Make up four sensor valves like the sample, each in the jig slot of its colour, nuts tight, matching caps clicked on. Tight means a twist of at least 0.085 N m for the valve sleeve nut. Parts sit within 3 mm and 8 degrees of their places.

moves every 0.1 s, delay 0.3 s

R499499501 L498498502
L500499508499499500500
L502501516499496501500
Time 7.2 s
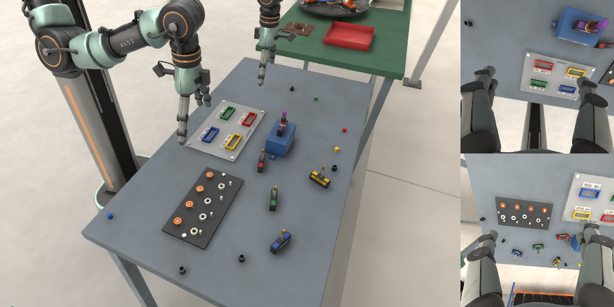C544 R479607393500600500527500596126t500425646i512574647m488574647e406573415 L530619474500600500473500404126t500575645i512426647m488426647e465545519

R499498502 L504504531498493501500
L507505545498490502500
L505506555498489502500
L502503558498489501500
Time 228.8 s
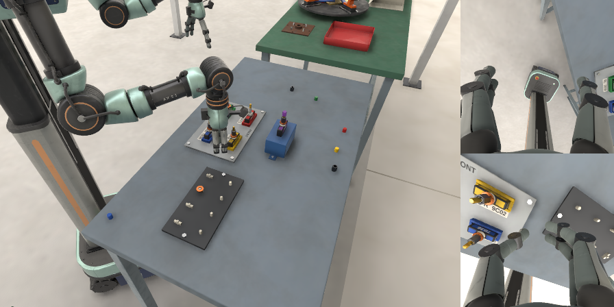C544 R491650412500600500505500400025t500478646i512520647m488520647e416595383 L467628555500600500561500421126t500575645i512426647m488426647e395591529

R488506474500514500500
R494502488500507500500
R497500496
hold
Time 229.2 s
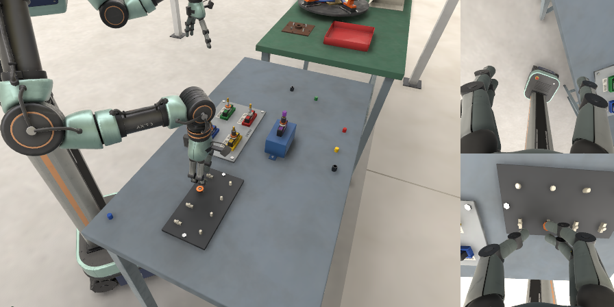C544 R481656390500600500464500407025t500478646i512520647m488520647e409585357 L467628555500600500561500421126t500575645i512426647m488426647e395591529

hold
hold
R498504500
R497510501
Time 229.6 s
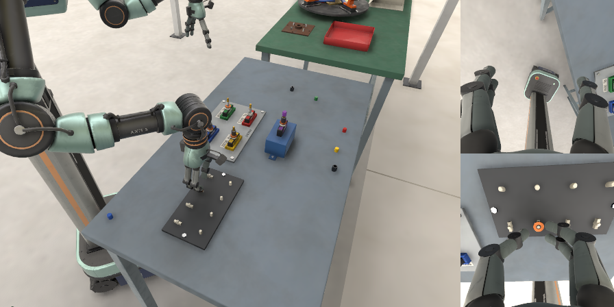C544 R479657386500600501458500409025t500478646i512520647m488520647e408582354 L467628555500600500561500421126t500575645i512426647m488426647e395591529

R497513501
R498514501500501500500t500505500i500496500m500494500
R499513501i500495500
R499509501t500506500i500495500m500494499
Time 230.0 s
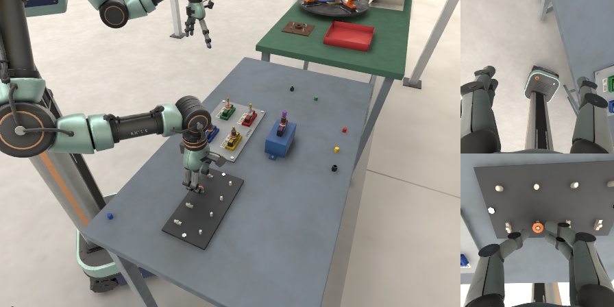C544 R479659386500600500459500409025t500478646i512520647m488520647e407584355 L467628555500600500561500421126t500575645i512426647m488426647e395591529

R499504500t500506500i500495500m500493499
Rt500501500i500495500m500498500
Rt500499500i500495500
Ri500495500m500501500
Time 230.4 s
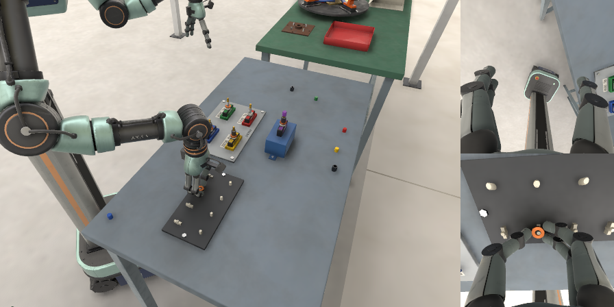C544 R479665387500600501458500409015t500483646i512516647m488515647e407586359 L467628555500600500561500421126t500575645i512426647m488426647e395591529

R499498500i500495500
R499492500t500504499i500498499m500497499
R499482501t500507498i500496498m500494498
R499468501t500510496i500494497m500492497
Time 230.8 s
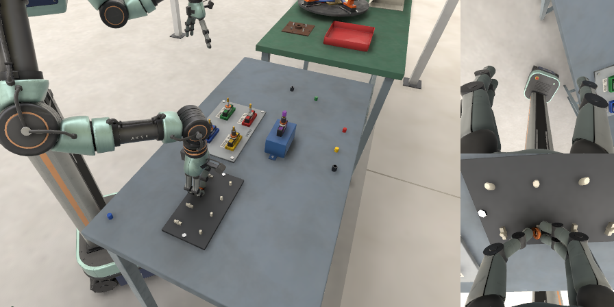C544 R479665386500600500458500409011t500484646i512512647m488513647e407586359 L467628555500600500561500421126t500575645i512426647m488426647e395591529

R499458500t500508497
R498463500t500500501i500499501m500500501
R498475500500500500500t500499503i500499502m500500502
R499487500t500499503i500499502m500499502
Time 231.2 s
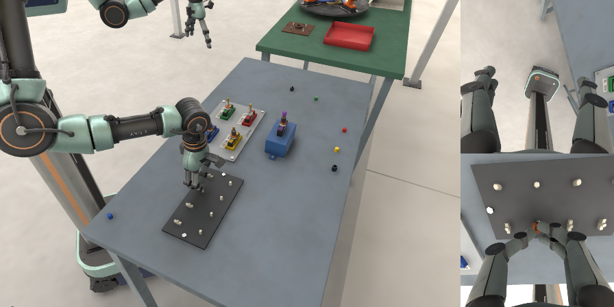C544 R479658387500600500458500409001t500490644i512507645m488508645e407583354 L467628555500600500561500421126t500575645i512426647m488426647e395591529

Rt500502501m500497501
Rt500501500i500499500m500499500
Rt500505498i500495498m500497498
R499500500t500506497i500495498m500496498
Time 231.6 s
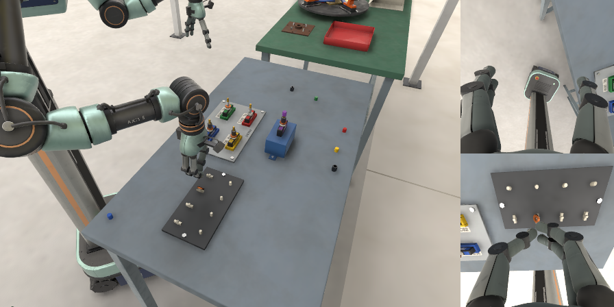C544 R478646386500600500458500409000t500491645i512505647m488507646e410576347 L467628555500600500561500421126t500575645i512426647m488426647e395591529

R498507498t500501499i500500499m500501500
R497514495t500491500i500510500m500510501
R496521495t500485501i500514500m500516501
R496524496t500486501i500515501
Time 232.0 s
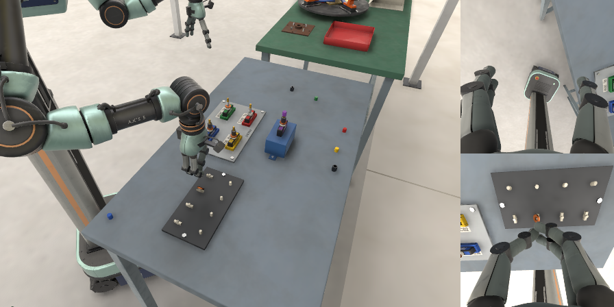C544 R479647387500600500458500409000t500494644i512503646m488504646e410577347 L467628555500600500561500421126t500575645i512426647m488426647e395591529

R497521498
R499516499
R500512500
R499509500
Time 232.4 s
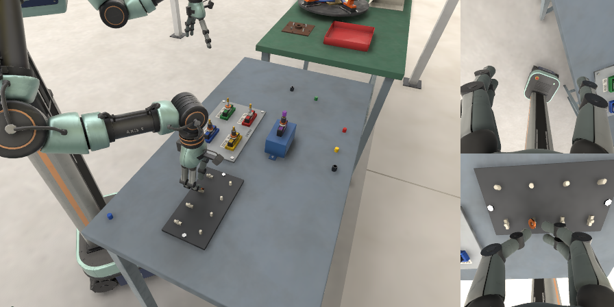C544 R477656385500600500458500409020t500480645i512517646m488518647e408580350 L467628555500600500561500421126t500575645i512426647m488426647e395591529

R498505500
hold
hold
R499499500
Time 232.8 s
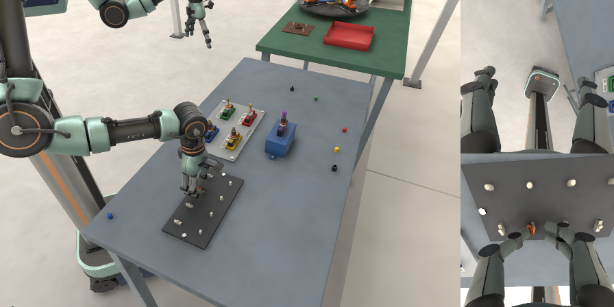C544 R477662384500600500458500409024t500478645i512520647m488520647e406583354 L467628555500600500561500421126t500575645i512426647m488426647e395591529

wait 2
R499499499
R498499497
R497499496
R497499496
R497499496
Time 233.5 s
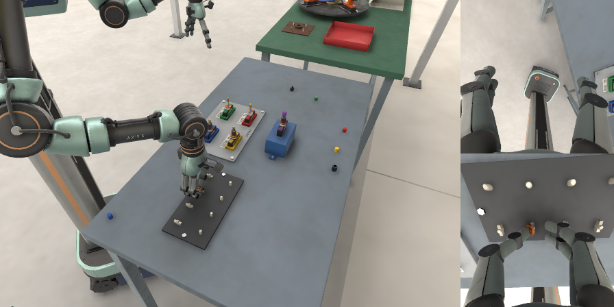C544 R477662384500600500458500409024t500478645i512520647m488520647e406583354 L467628555500600500561500421126t500575645i512426647m488426647e395591529

R497499496
R497499497
R497499497
R497499497
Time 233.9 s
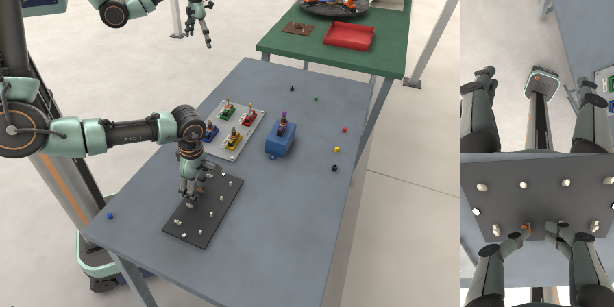C544 R476662382500600500458500409024t500478645i512520647m488520647e406581352 L467628555500600500561500421126t500575645i512426647m488426647e395591529

R498499497
R498499497
R498500497
R498500498
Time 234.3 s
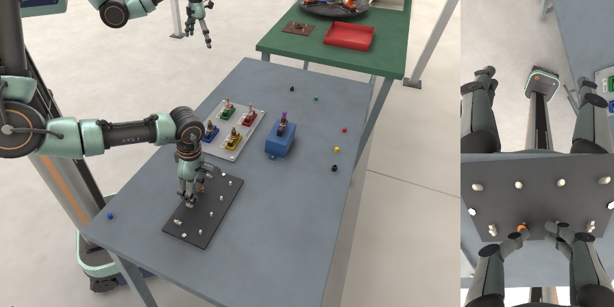C544 R476662381500600500458500409024t500478645i512520647m488520647e406580350 L467628555500600500561500421126t500575645i512426647m488426647e395591529

R498499499
hold
hold
hold
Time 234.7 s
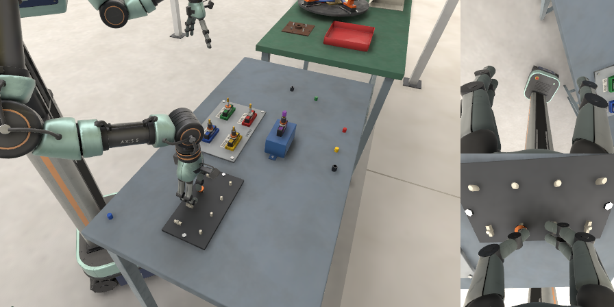C544 R475662380500600500458500409024t500478645i512520647m488520647e406579350 L467628555500600500561500421126t500575645i512426647m488426647e395591529

hold
hold
R499499501
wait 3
R500496503
R502493506499500500500
R504495510
R505498513
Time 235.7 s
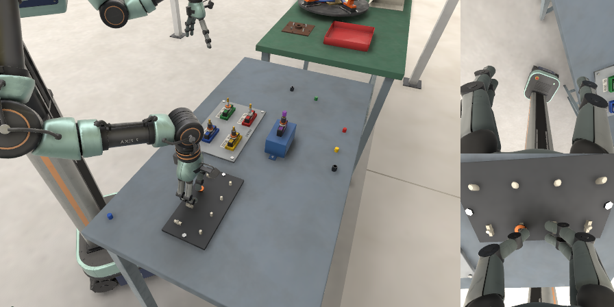C544 R475662380500600500458500409024t500478645i512520647m488520647e406579350 L467628555500600500561500421126t500575645i512426647m488426647e395591529

R504499513
R504500512
R502505507
R501509503
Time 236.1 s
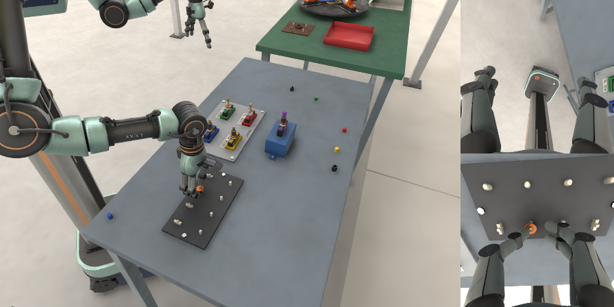C544 R478660385500600500458500409024t500478645i512520647m488520647e406583355 L467628555500600500561500421126t500575645i512426647m488426647e395591529

R499509500
R499507500
R499504500
hold
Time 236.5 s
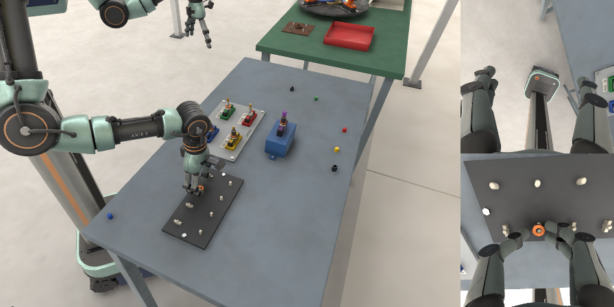C544 R478664387500600499458499409024t500478645i512520647m488520647e406586359 L467628555500600500561500421126t500575645i512426647m488426647e395591529

hold
Rt500505500i500495500m500495500
hold
Rt500505500i500495500m500495500
Rt500503499i500497499m500498499
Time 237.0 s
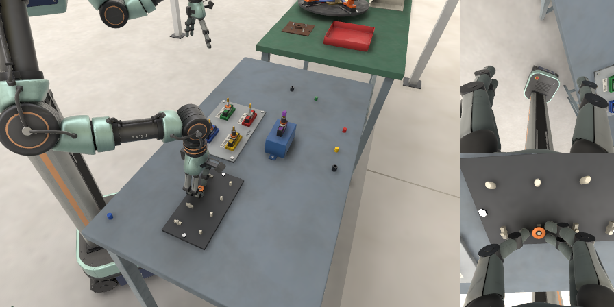C544 R478665387500600499458500409024t500479645i512520647m488520647e406587360 L467628555500600500561500421126t500575645i512426647m488426647e395591529

Rt500506498i500495498m500496498
Rt500508497i500493498m500494498
hold
Rm500494498
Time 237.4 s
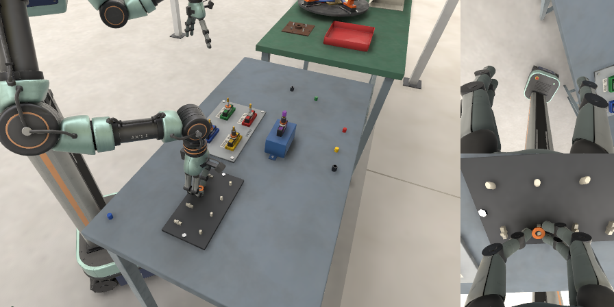C544 R478665387500600499458500409015t500483645i512516647m488515647e406586360 L467628555500600500561500421126t500575645i512426647m488426647e395591529

hold
Rt500505498i500496498
Ri500497499m500496499
hold
